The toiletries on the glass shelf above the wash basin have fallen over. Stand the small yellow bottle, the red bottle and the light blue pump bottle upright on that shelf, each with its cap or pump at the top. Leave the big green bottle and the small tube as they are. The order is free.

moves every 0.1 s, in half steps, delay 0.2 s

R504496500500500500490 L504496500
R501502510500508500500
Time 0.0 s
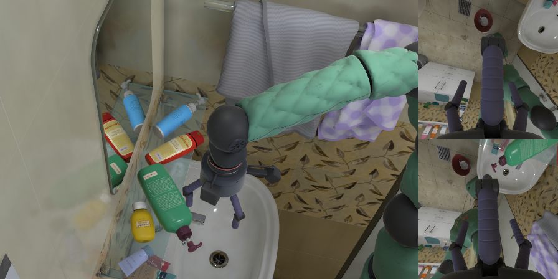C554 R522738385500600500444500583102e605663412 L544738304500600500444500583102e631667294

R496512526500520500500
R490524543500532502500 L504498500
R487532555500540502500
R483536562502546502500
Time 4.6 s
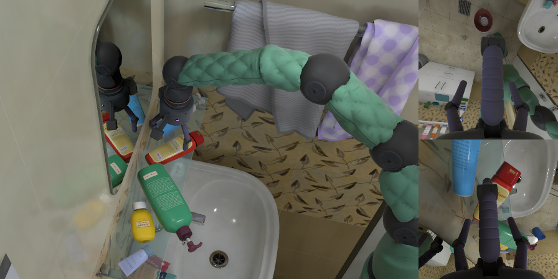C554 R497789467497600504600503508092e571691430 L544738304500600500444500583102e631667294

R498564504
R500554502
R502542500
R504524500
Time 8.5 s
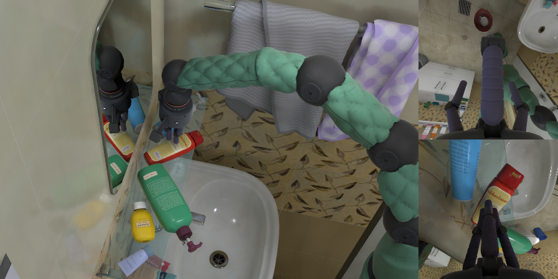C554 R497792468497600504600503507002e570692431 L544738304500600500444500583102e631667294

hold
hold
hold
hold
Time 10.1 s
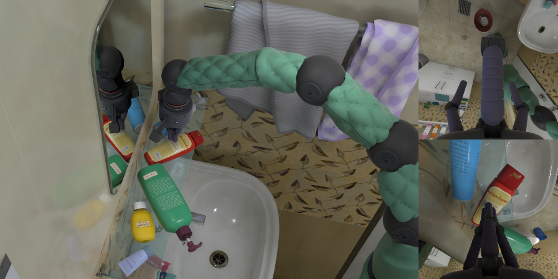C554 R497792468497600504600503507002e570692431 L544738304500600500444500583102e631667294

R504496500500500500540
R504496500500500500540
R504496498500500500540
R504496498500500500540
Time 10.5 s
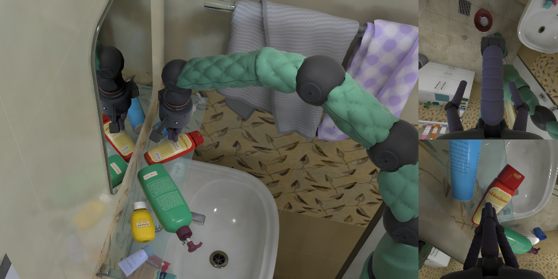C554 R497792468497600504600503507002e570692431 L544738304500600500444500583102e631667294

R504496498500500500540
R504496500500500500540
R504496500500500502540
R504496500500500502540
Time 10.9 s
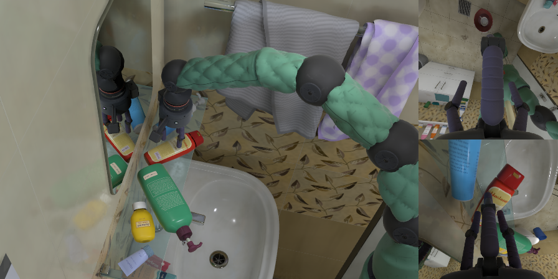C554 R497792468497600504600502507042e570692431 L544738304500600500444500583102e631667294

R504496500500500500540
R504496500500500500540
hold
hold
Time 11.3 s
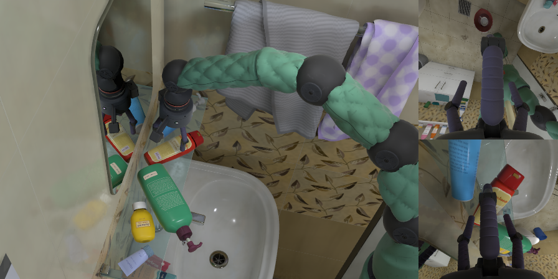C554 R497792468497600504600503507093e570692431 L544738304500600500444500583102e631667294

hold
R502498500
R500514500500502500500
R498532500500506500500
R498546500
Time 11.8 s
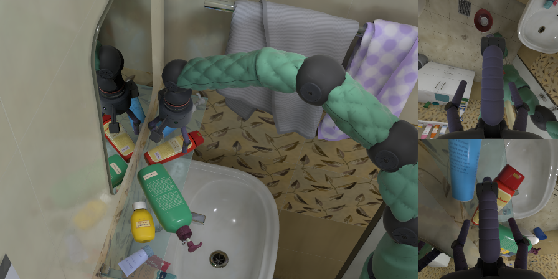C554 R497793468497600504600503507095e569693431 L544738304500600500444500583102e631667294

R498546502
R502540502
R504532502
R504518500
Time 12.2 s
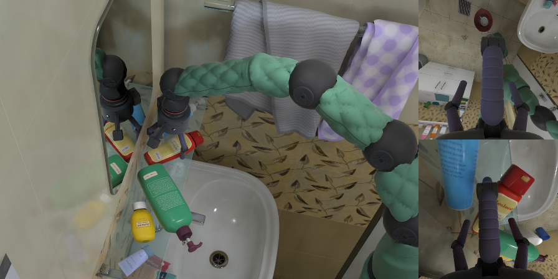C554 R496801468497600504600502505095e567697432 L544738304500600500444500583102e631667294

hold
hold
hold
R504498500500500500460
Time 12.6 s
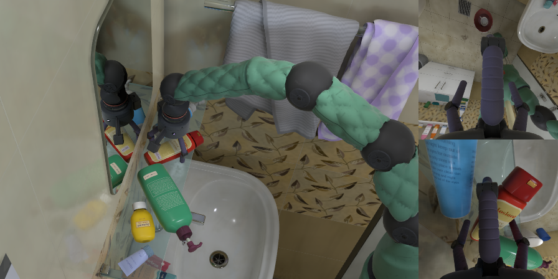C554 R496804468497600504600503505095e566699432 L544738304500600500444500583102e632667294

R504496500500500500460
R504496500500500500460
R504496500500500500460
R504496500500500500460
R504496500500500500490
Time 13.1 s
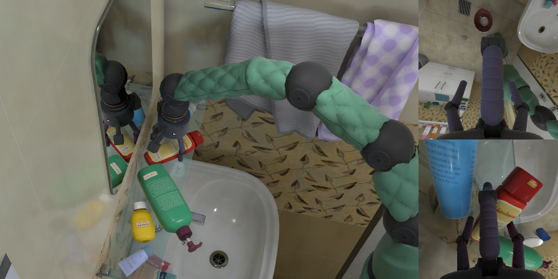C554 R496804468497600504600502505072e566699432 L544738304500600500444500583102e632667294

R504492500500500500490
R504482500500500500490
R502470500
R502456500
R504446498
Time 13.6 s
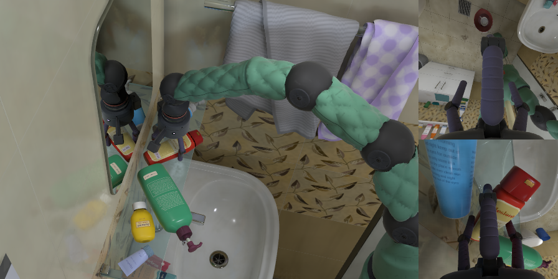C554 R496803469498600504600502505072e566698432 L544738304500600500444500583102e632667294

R504440498
R504444498
hold
R504482500
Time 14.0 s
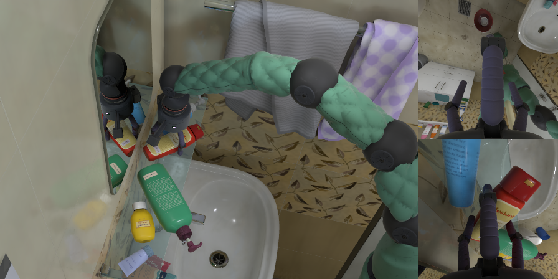C554 R496794468497600504600502504072e569694431 L544738304500600500444500583102e632667293

hold
hold
hold
hold
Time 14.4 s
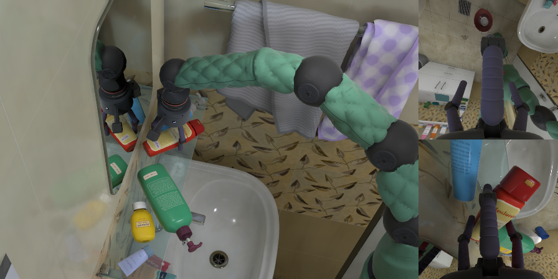C554 R496792468498600504600502505072e569693431 L544738304500600500444500583102e631667294

hold
Re492496505
hold
Re491492507
hold
R504494500502498502500e494490504
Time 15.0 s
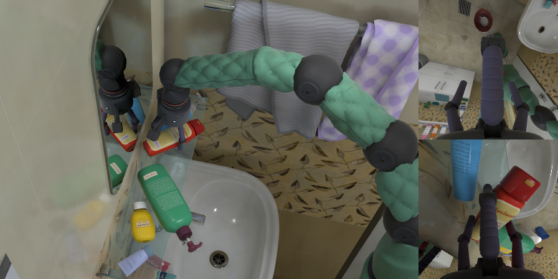C554 R496792468498600504600502505072e568692431 L544738304500600500444500583102e632667293

R504492502507490507500e504484500
R504490504509480511500e510478499
R502486506513470515500e518476495
R501484508516466519500
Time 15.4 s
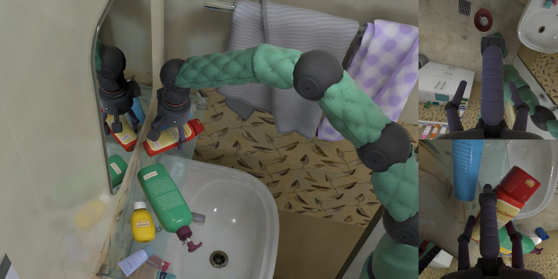C554 R496792469495600506600504508072e569689431 L544738304500600500444500583102e632667293

R501484508518462521500
R500486506520462520500
R499486506520462520500
R498486504520462518500
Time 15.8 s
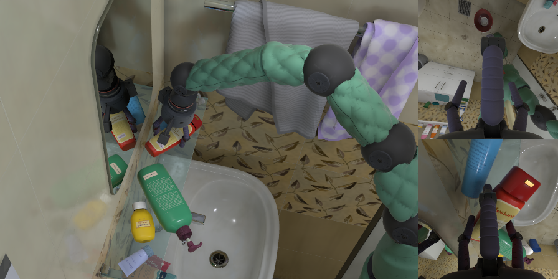C554 R495790470481597514594514532072e574683430 L544738304500600500444500583102e632667294

R498486504522462518500
R498486502522462518500
R498486502522462520500
R498486500524462518500
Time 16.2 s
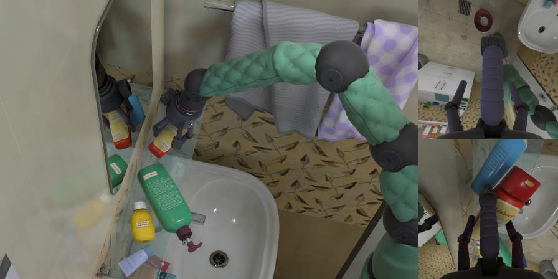C554 R494789471466592520582518555072e579680429 L544738304500600500444500583102e631667294

R498486500526464518500
R498486498526466518500
R498488498528466518500
R500490498528466518500
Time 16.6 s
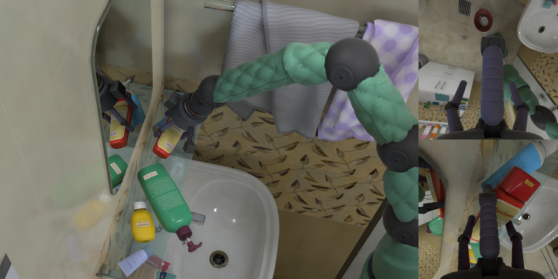C554 R493787471452584524565516574072e582678428 L544738304500600500444500583102e631667294

R500488498530468518500
R500488498532470517500e502502504
R500490500534472517500e502510502
R500490500535472515500
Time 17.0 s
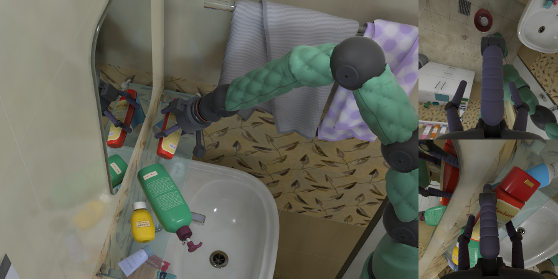C554 R492787471440575527550509586072e584677428 L544738304500600500444500583102e631667294

R500490500537474515500
R500488498539476515500
R500488498541478515500
R500488496541480513500
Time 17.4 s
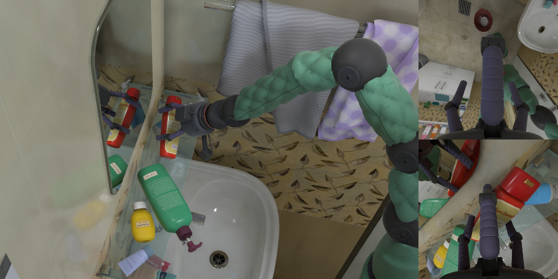C554 R491785471427561531533491594072e585679428 L544738304500600500444500583102e631667294

R500488496543482510500
R500488496543484510500
R498488494543486510500
R495488492545486508500
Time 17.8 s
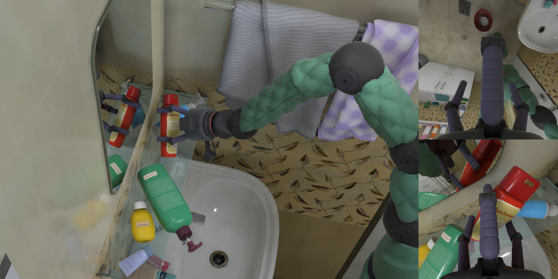C554 R491784471420549536524472593072e583682428 L544738304500600500444500583102e631667294

R495488490545488508500
R493486491545488508500
R493488489545490506500
R493486487547492506500
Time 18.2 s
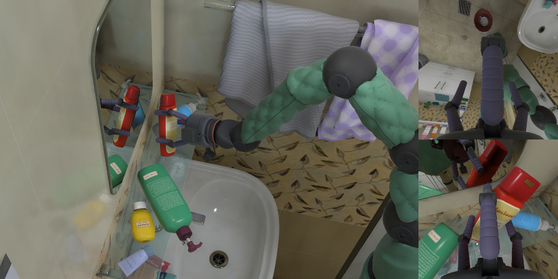C554 R489783470415534540519449584072e581686429 L544738304500600500444500583102e631667294

R493488485547492506500
R491488485547492508500
R491492485545494506500
R491494485541496507500
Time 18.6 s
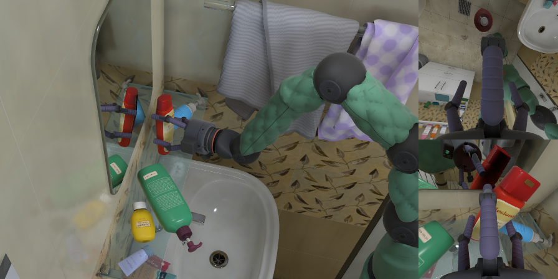C554 R487781468412520543517428567072e577691430 L544738304500600500444500583102e631667294

R493498487533496505500
R495506488524498504500
R500516494514498503500
R502522496
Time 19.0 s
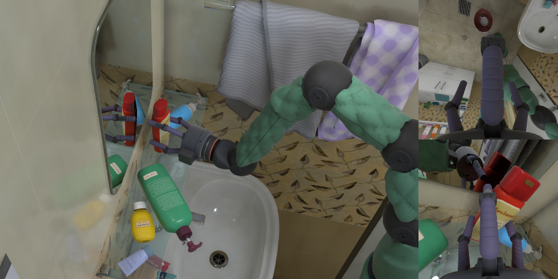C554 R485782465410506544518414548072e573697431 L544738304500600500444500583102e631667294

R502522500
R504516500
R504508500
hold
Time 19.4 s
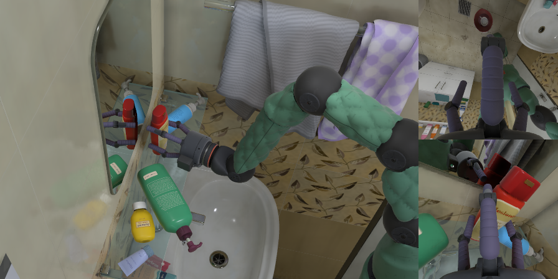C554 R485786465410504543518413546072e571702432 L544738304500600500444500583102e631667294

hold
hold
R504502500500500500521
hold
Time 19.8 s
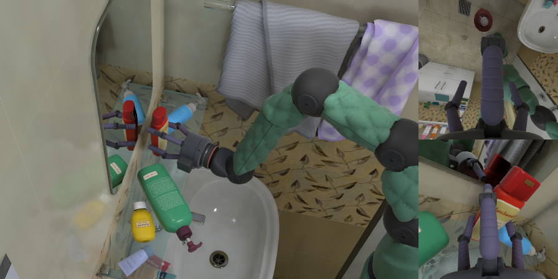C554 R485786465410503543519413545072e570702432 L544738304500600500444500583102e631667294

hold
hold
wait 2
R504494498
hold
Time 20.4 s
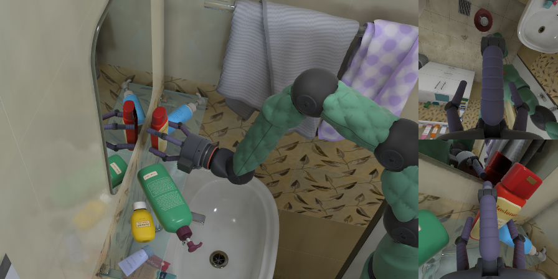C554 R485787465410504543518413546093e570703432 L544738304500600500444500583102e631667294

hold
R515496493
R531494485
R550486478498500498500
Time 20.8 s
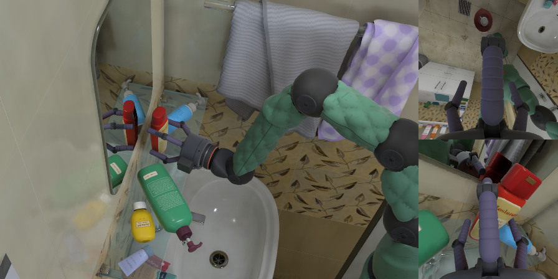C554 R485787465410504543518413546093e570702432 L544738304500600500444500583102e631667294

R564474473494500499500
R561454485485500493500
R545434506473502488500
R526430528464504483500
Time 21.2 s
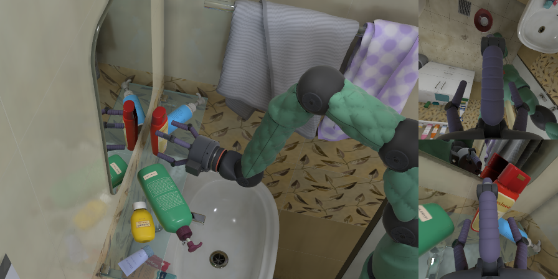C554 R493785461410506543517414548093e576696430 L544738304500600500444500583102e631667294

R513442539462504479500
R507462540462504477500
R501474536464506475500
R499484532465506471500
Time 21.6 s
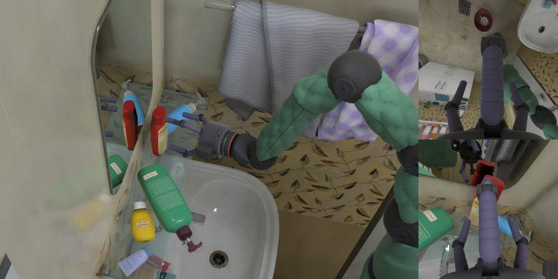C554 R497775465412523542510424564093e588680426 L544738304500600500444500583102e631667294

R498490528467506469500
R498492528469508466500
R500494528471508464500
R500494528475510464500
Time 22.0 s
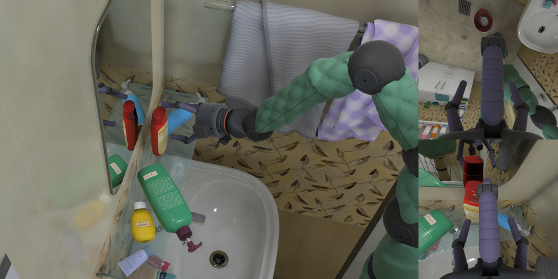C554 R496773471420546538501438578093e592674424 L544738304500600500444500583102e631667294

R504494530477512464500
R509496531477516464500
R511498533477518464500
R515502531477520466500
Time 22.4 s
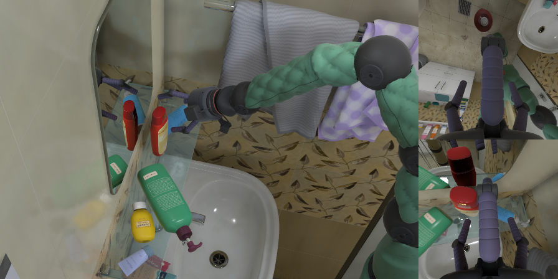C554 R496773476434567533494451587093e592671424 L544738304500600500444500583102e631667294

R515506531477522468500
R518512529477524470500
R518516527477526470500
R518524521478528472500
